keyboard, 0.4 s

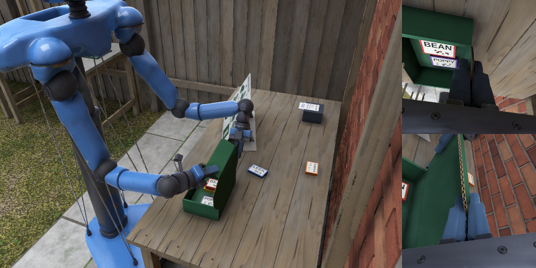R 18 811 925, 72 26 64, 47 -86 -19, 7. L 131 911 1135, -18 87 -47, 93 -1 -37, 7. Base. Camera 1057, -2 57 82, 100 4 0

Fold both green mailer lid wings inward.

R> a4 f12 w1 k9 l23 x2 L> x2
